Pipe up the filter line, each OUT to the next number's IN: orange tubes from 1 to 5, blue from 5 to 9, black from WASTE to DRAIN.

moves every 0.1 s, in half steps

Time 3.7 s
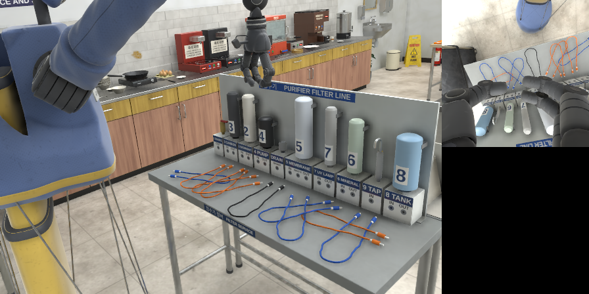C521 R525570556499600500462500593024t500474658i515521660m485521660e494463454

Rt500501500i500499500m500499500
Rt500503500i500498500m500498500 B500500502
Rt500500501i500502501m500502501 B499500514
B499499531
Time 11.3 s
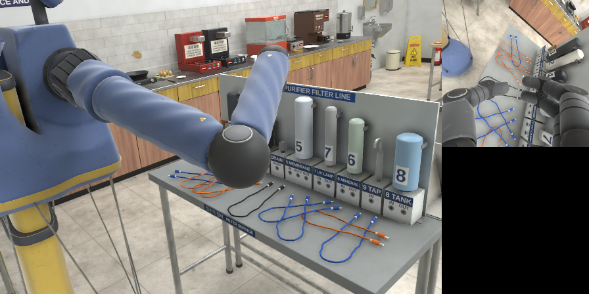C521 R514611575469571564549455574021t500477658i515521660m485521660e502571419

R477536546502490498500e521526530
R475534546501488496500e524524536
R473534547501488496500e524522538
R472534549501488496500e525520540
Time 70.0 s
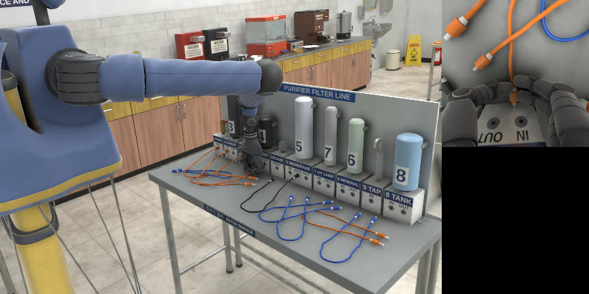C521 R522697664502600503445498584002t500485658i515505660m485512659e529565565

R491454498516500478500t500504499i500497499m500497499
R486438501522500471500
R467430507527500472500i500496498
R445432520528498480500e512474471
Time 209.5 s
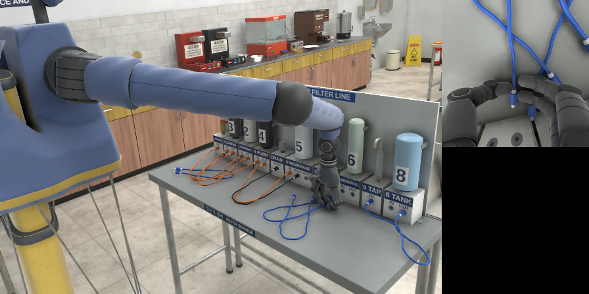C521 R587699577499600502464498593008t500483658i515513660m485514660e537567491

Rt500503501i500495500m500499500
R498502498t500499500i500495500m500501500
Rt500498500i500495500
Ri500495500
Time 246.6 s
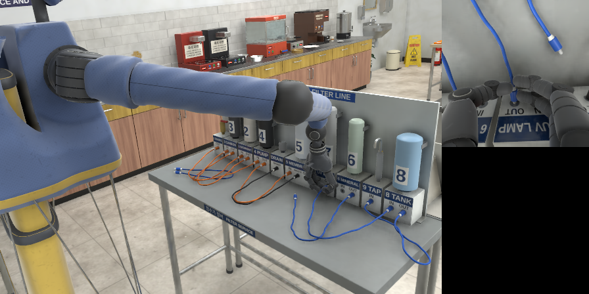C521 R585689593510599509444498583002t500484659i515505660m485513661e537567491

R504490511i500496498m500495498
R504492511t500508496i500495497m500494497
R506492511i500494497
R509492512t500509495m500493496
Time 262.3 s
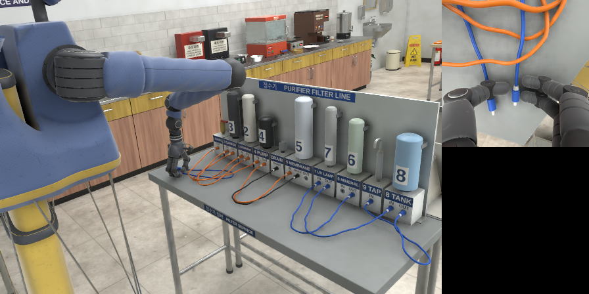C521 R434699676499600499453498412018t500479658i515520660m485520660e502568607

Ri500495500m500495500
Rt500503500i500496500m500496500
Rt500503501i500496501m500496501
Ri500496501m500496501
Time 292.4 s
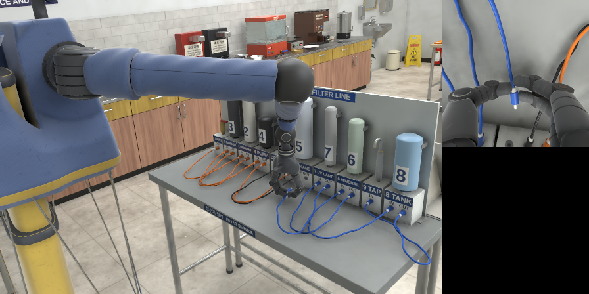C521 R550694593499600502425498566003t500484659i515505660m485514660e539555497

R495528497498498500500
R498516500
R498506500e503504503
Re503498503
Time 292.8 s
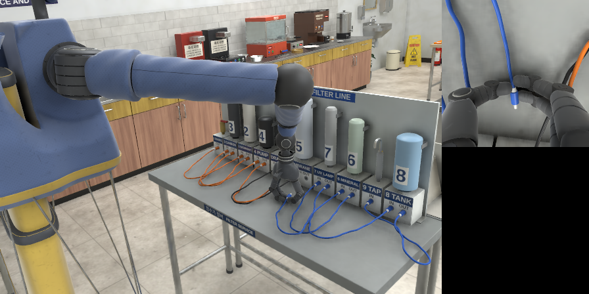C521 R550698592499600501425498566003t500484659i515505660m485514660e539558499

hold
R498498500
hold
hold
R496500501
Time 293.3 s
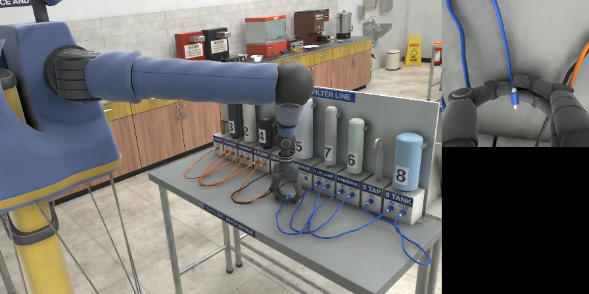C521 R550698592499600501425498566003t500484659i515505660m485514660e540557499

R496500501500498500500t500507496i500497498m500494497
Rt500501498i500506499m500500498
Rt500495500i500515501m500505500
Rt500493500i500515501m500506500
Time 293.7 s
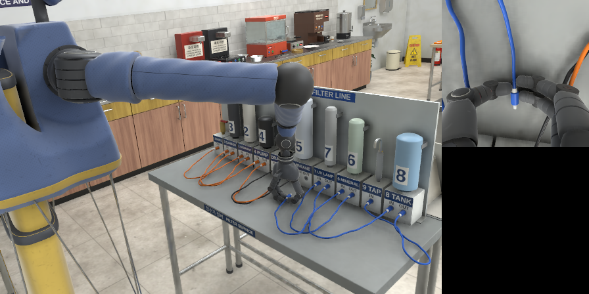C521 R550699592499600501424498565010t500482658i515513659m485517660e540557499

R498500500t500492502i500514501m500506501
Rt500493501i500510500m500506500
hold
hold
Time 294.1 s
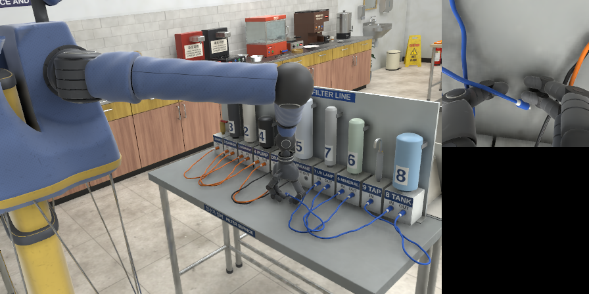C521 R550699592499600501424498565024t500477658i515524659m485522660e540558499

Rt500497502i500502501m500502501
Rt500500502i500503501
Rt500504500i500499500m500498500
R498498498500498500500t500505499i500497499m500497499
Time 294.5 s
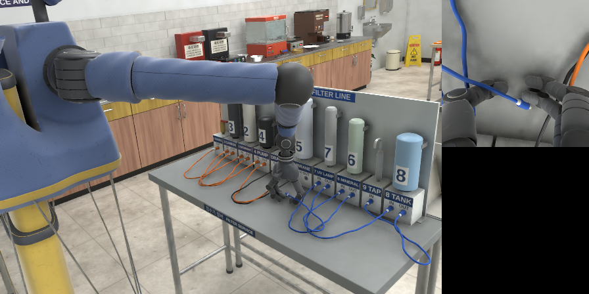C521 R550699592499600501424498565025t500477658i515525660m485523660e540557499

R499488496500490500500t500500505i500501505m500502505
R501476494500482500500t500485515i500510512m500510510
R503470493500480500500t500475518i500516515m500523517
R501472494500480500500t500477512i500519513m500517512
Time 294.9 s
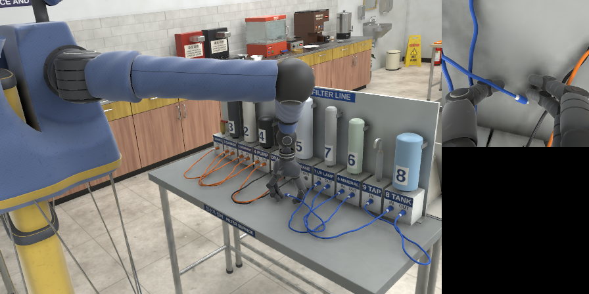C521 R551694591499600501416498554051t500463673i515536673m485537673e540555497

R501482496500482500500t500482506m500512507
R502492498500484500500t500490501m500506503
R504494499500478500500t500497497
R504494499500468498500t500500498
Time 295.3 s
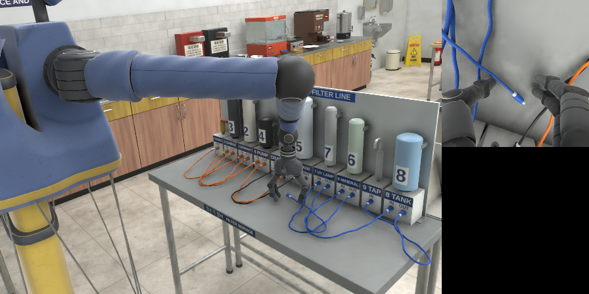C521 R552693590498600501408498540073t500451675i515546678m485546678e540553497

R504492499500464498500t500501500m500501500
R504490499500464500500t500501502
R506490499500462500500
R506492499500462500500
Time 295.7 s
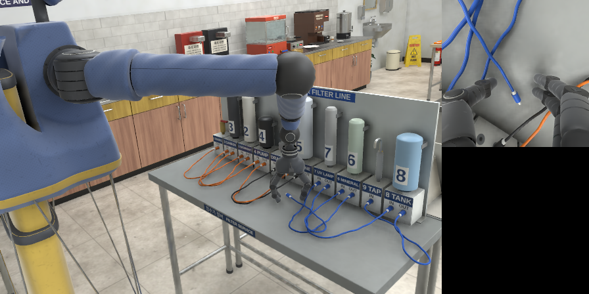C521 R554692590498600501401498512071t500452676i515546678m485546678e540550497

R504490501500462498500
R505484503500462498500t500500501
R506474509498462500500e504476518
R507466513498464500500t500499500e505474522
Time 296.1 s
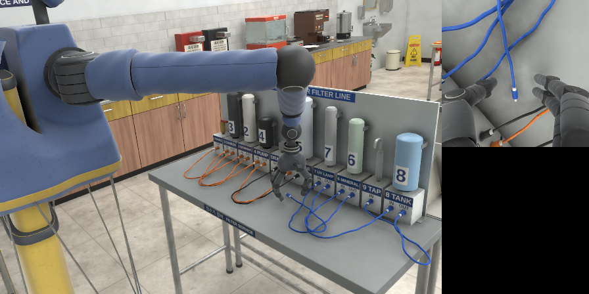C521 R555688591498600500402498482071t500452677i515546678m485546678e540546499

R506462517500466498500t500500499e501476516
R504462520500470500500e502476518
R501472512498478500500
R502480508500486500500
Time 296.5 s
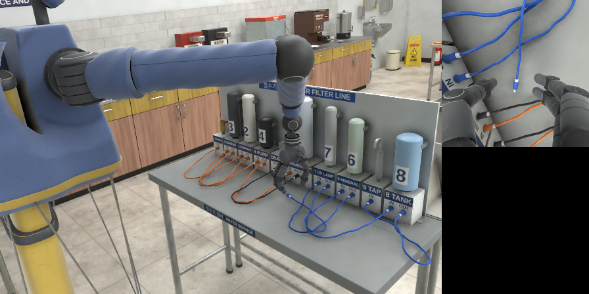C521 R557681594498600500407498463071t500452676i515546678m485546678e541541503

R499488504500494500500
hold
hold
hold
R496504501500502500500t500504494i500496494m500496494
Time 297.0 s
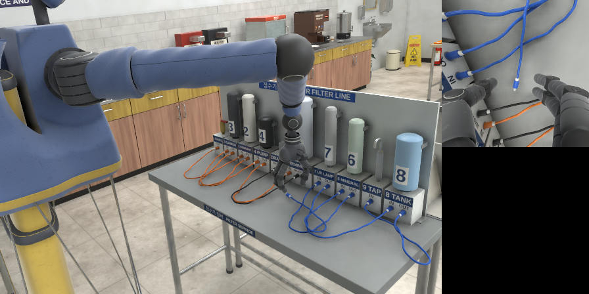C521 R557681595498600499408498461071t500452676i515546678m485546678e541540503

R494510501500504500500t500509489i500488482m500488482
R492512502500506498500t500512483m500488483
R492510502500508498500t500511488i500490489m500490489
R494510501500506500500t500507493i500490497m500490497
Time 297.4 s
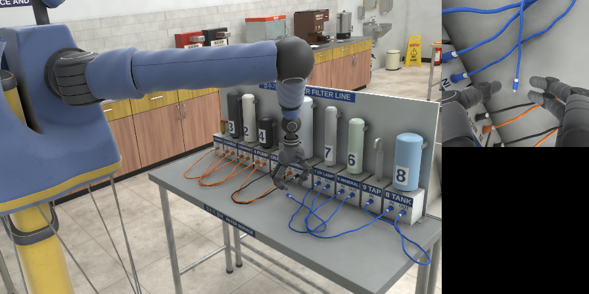C521 R556684595499600499406499465046t500465661i515533661m485533661e541542504

R494512499500506500500i500488499m500489499
R492512500500506500500t500503499i500495499m500494499
R492512502500506500500t500505500i500495500m500495500
R495510503500506500500t500506500m500497500
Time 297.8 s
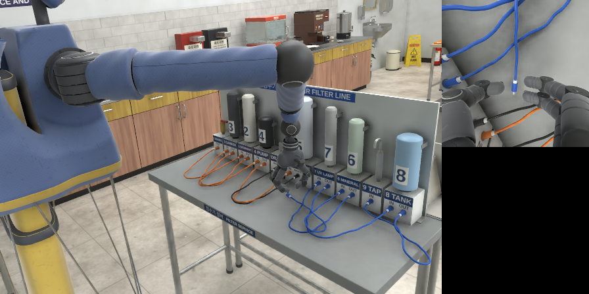C521 R555687595498600499405498470031t500470658i515524660m485524660e541545504

R494510501500506500500t500505500
Rt500504500
Rt500499500
Rt500502499i500497499m500497499
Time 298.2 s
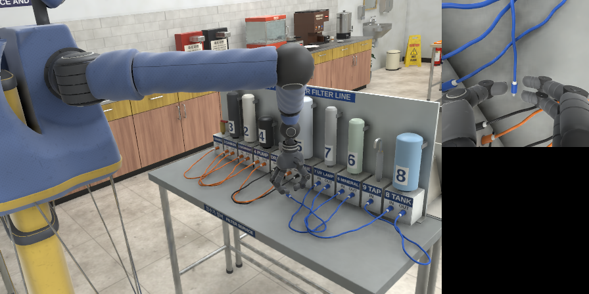C521 R555689595498600499404498472023t500475658i515520660m485520660e541546504

Rt500501500i500499500m500499500
Rt500504499i500497499m500497499
Rt500502500i500501500m500501500
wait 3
R495514503
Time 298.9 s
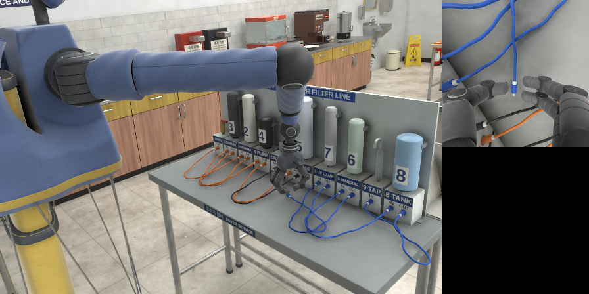C521 R555689595498600499404498472021t500477658i515521660m485521660e541546504

R493530508
R495536505e499520515
R497534503
R496528501
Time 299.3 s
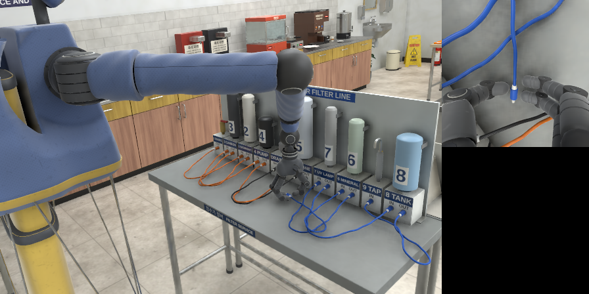C521 R554698596498600499404498472021t500477658i515521660m485521660e541550508

R496518501
R498504500502500498500
Rt500499501
Ri500501501m500501501
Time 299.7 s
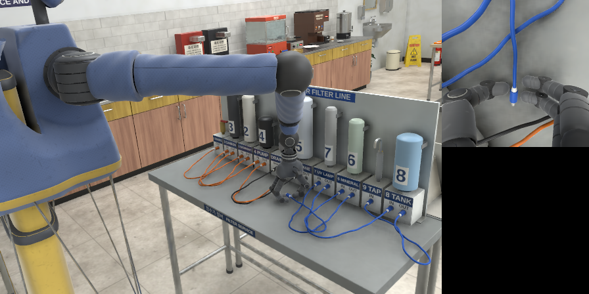C521 R554699596499600500404499472020t500478658i515521659m485521659e541552508

hold
Rt500503501i500497501m500497501
R498498498t500504501i500496501m500496501
R496496499500498500500
R496496501t500504500i500495500m500495500
Ri500495500m500495500
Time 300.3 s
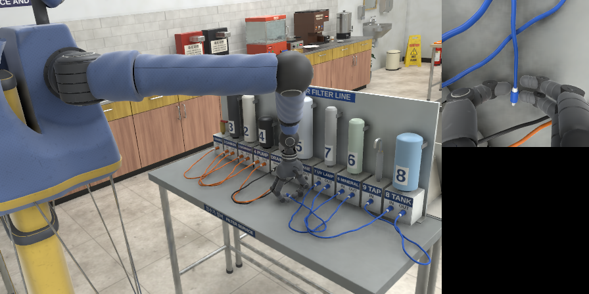C521 R554699596499600500404499471013t500481658i515517660m485517660e541551508

Rt500503500i500495500m500495500
Rt500498500i500495500m500501500
Ri500495500
Ri500495500
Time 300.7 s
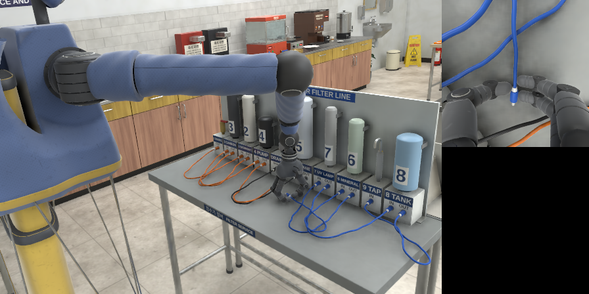C521 R554699596499600500404499471009t500481659i515511660m485516660e541551508

Ri500495500
Ri500495500
Ri500495500
Rt500502499i500499499m500499499
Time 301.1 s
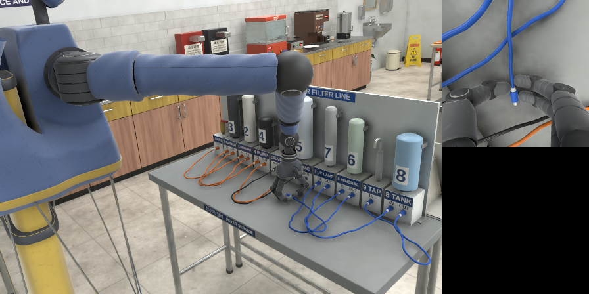C521 R554698596499600500404499471008t500481659i515506660m485516660e541551508

Rt500506498i500498498m500496498
Rt500507497i500497497m500495498
Rt500505499i500498499m500497499
Rm500497499
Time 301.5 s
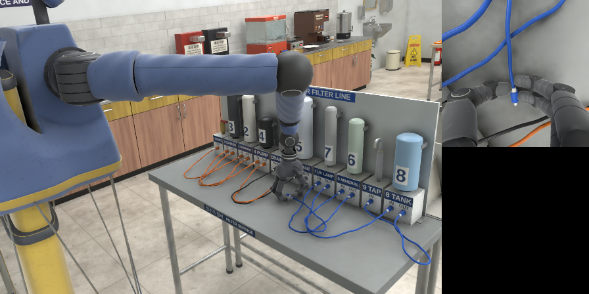C521 R554699596499600500404499471005t500483658i515506659m485515659e541551508

R498492498i500497499
R498488498500502500500t500504498m500496499
R498482500504502501500i500496498
R498472500511502504500t500505498
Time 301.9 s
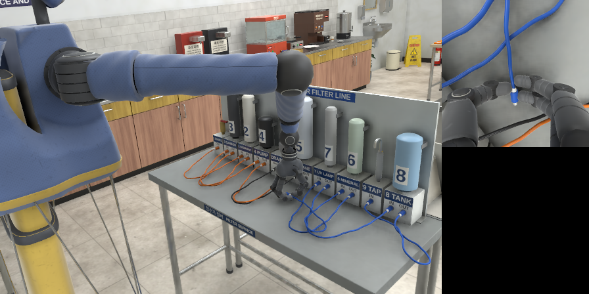C521 R554697596498600501404499472005t500483658i515506660m485515660e541551506

R498454500522504506500
R499440504530508508500t500506497i500495497m500496498
R501438506531530510500m500495498e486498405
R503448514525554511500t500507497i500494497m500494498
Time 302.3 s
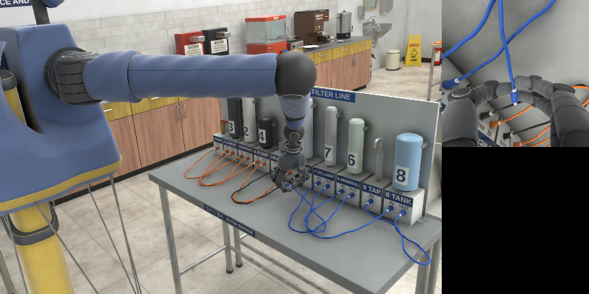C521 R554687597494598518402498478004t500484658i515506660m485515660e539549487

R504468520516570509500t500507496i500493497m500493497
R507488521506578509500t500508496
R507496523504580509500i500493496e498524500
R509498521504580509500t500509495m500493496e501520506
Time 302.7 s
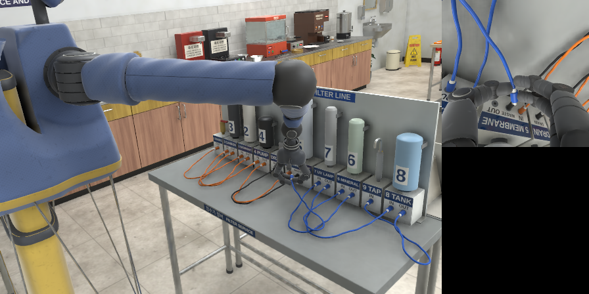C521 R556682602502596528408491539003t500484658i515505660m485514660e537553481

R510500520502576510500m500493497e504518518
R515508521499568513500
R525514529491546516500t500508496
R528526533488526519500
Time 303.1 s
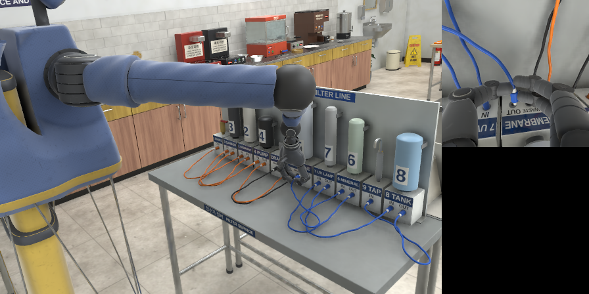C521 R561684607506597523439485578002t500485658i515505660m485514660e539557490

R522522528489510517500
R514514516492502512500i500493497
R506502507495500505500
hold
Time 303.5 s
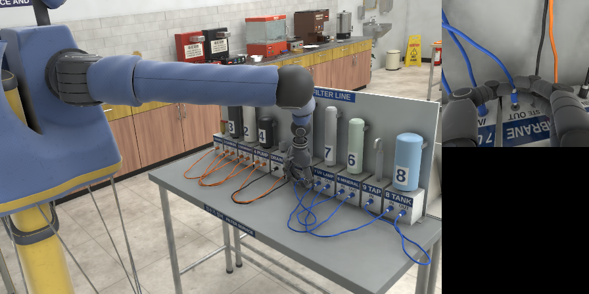C521 R565688611497598517445484582002t500485658i515505660m485513660e540559501

Rt500509496m500493497
hold
Ri500493496
Rt500509495m500492497
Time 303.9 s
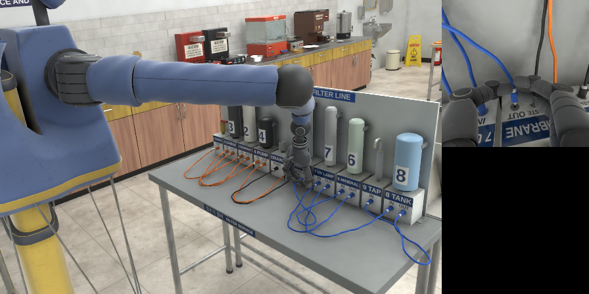C521 R565688611497598517444484582001t500485659i515505660m485513660e540559501

hold
hold
R496500501506502491500
R496502501512506481500
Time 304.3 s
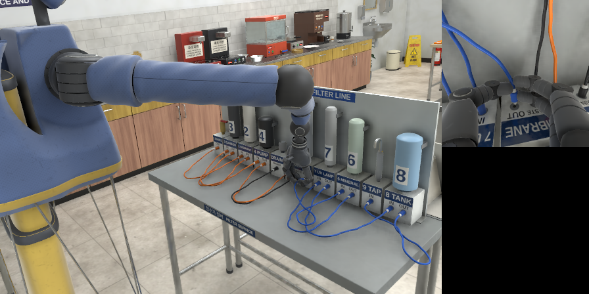C521 R565688611498598518444484582001t500485659i515505660m485513660e540559499

R494502501514508479500
R496502501514508479500e492512465
R498502502
R501498504503502495500
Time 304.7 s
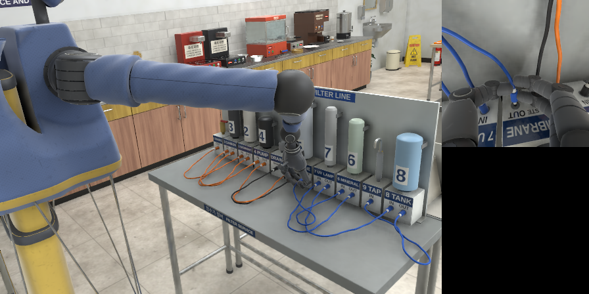C521 R565690612514595526446485583001t500485659i515504660m485513660e538561492

hold
R498496502502500500500
hold
hold
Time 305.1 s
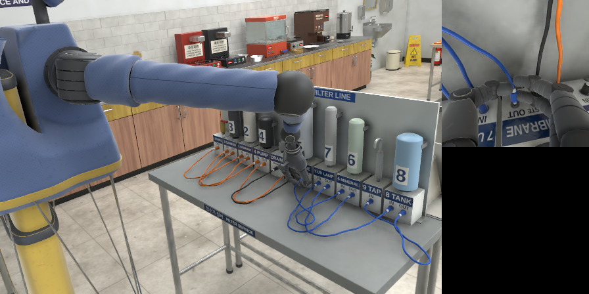C521 R565690612514595527446484583001t500485659i515504660m485513660e538561491

hold
hold
hold
hold
R498496502
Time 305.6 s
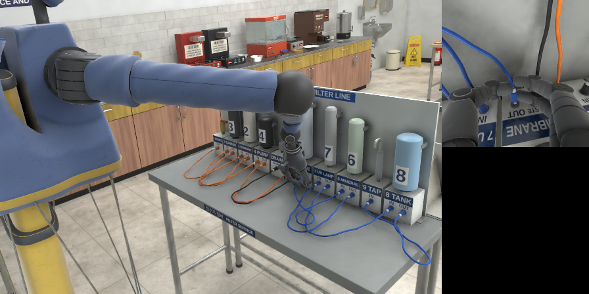C521 R565690612514595527446484583001t500485659i515504660m485513660e538561491

R501496504
R503498503
R503502503
R503500505
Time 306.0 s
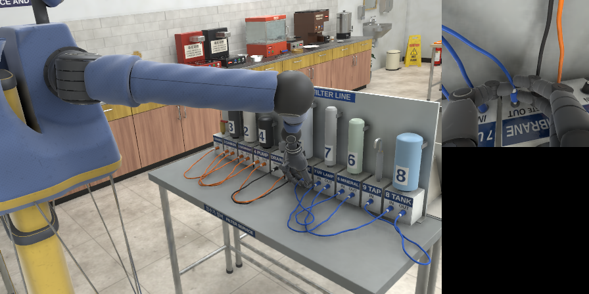C521 R566690613514595527446484583001t500485659i515504660m485513660e538561492

R503496505
hold
hold
hold
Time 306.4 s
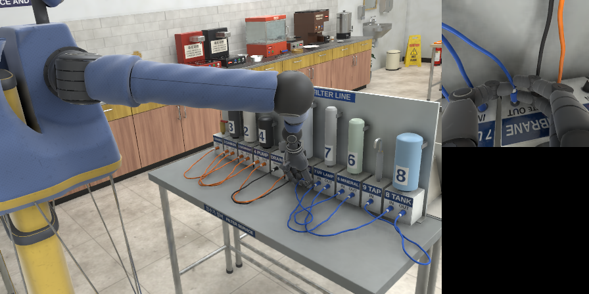C521 R567690614514595527446484583001t500485659i515504660m485513660e539561493

hold
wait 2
R498498502498500500500
R501496504
R504494507
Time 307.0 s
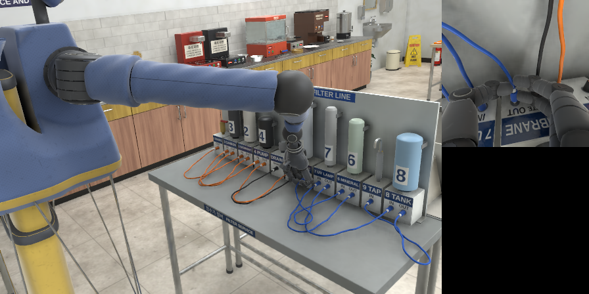C521 R568690614514595527446485583001t500485659i515504660m485513660e539561494

R506494509
R506492511
R504492511
R507492513
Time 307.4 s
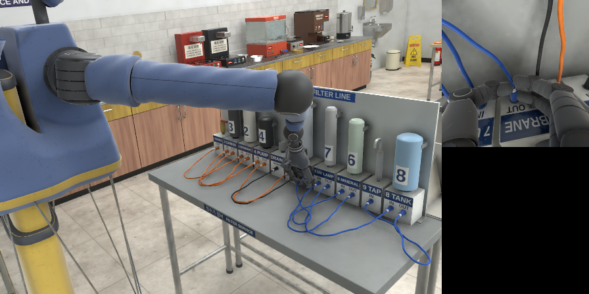C521 R569690615514595527447485583001t500485659i515504660m485513660e539561495

R507494513
R507494513
R507492513
hold
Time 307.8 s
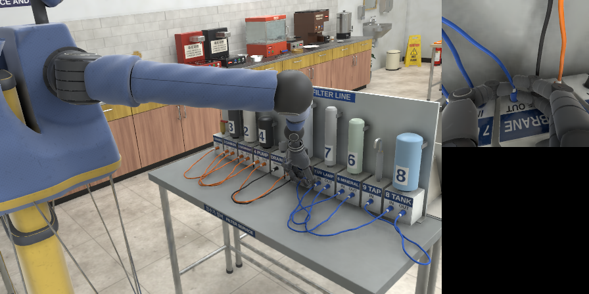C521 R569690615514595526447485583001t500485658i515504660m485513660e539562496

hold
R502492508m500493496
R499492504t500503497i500502498m500499497
Rt500495500i500513500m500506499
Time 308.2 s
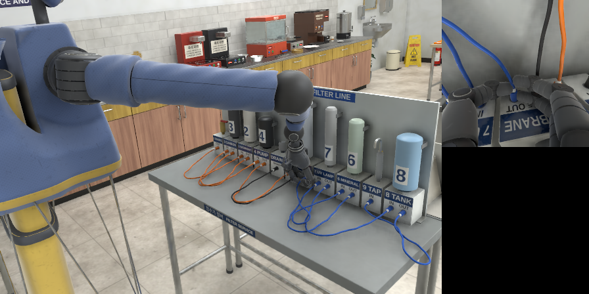C521 R569690615514595527447485583001t500485658i515504660m485513660e539562496

R497490505t500490502i500519501m500510500
R495476505t500491502i500519501m500511501
R489460498t500493501i500516501m500510501
R471440480t500498499i500506500m500507501e499468467
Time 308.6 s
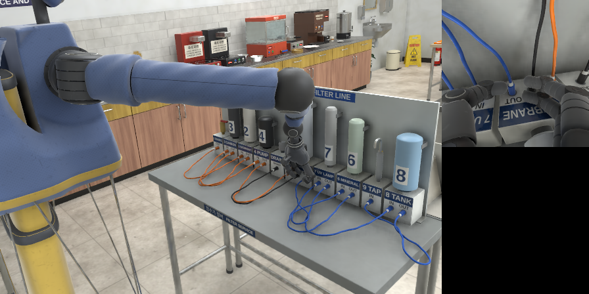C521 R568684615514595527446485583028t500474660i515525660m485524660e539560494

R450426459i500501500m500503500e495462448
R435424446t500501499i500498500m500499500e490466433
R428428440m500498500e487466429
R435440446
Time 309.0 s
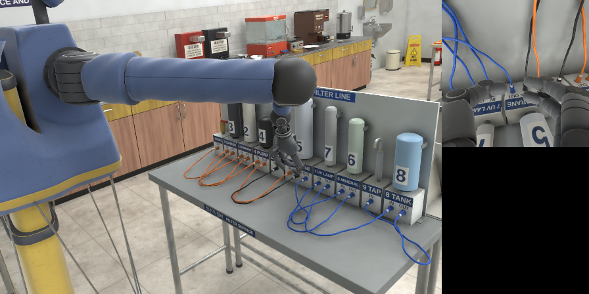C521 R554668603515595527446485583027t500475659i515524660m485525660e537551480

R446452458m500498500
R462468473m500499500
R476480485
R488488492
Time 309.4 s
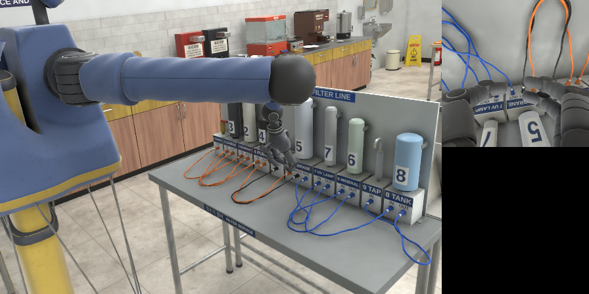C521 R548663598515595527446485583026t500475659i515524660m485524660e535548472

R495494497500498500500
R496496501
hold
hold
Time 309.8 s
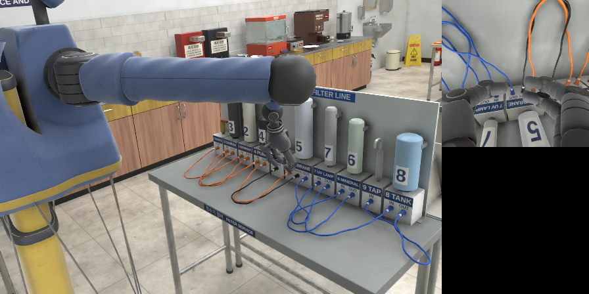C521 R547662597514595527446485583026t500475659i515524660m485524660e535548471

hold
hold
hold
hold
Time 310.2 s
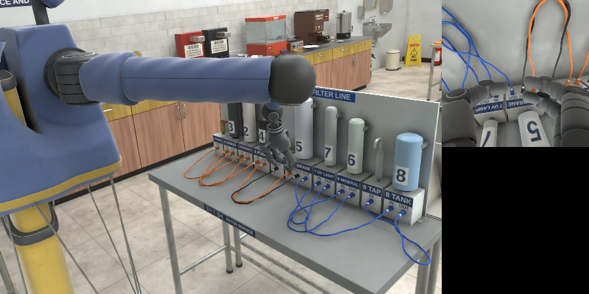C521 R547662597514595527446485583026t500475659i515524660m485524660e535548471

hold
hold
hold
hold
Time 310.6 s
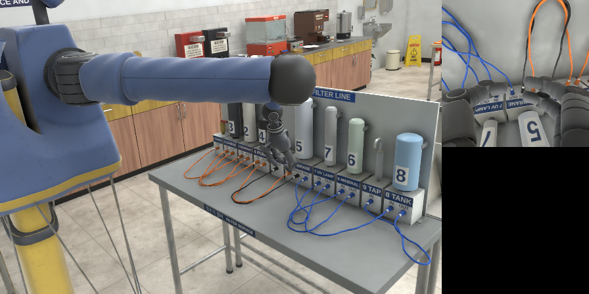C521 R547662597514595527446485583026t500475659i515524660m485524660e535548471

done
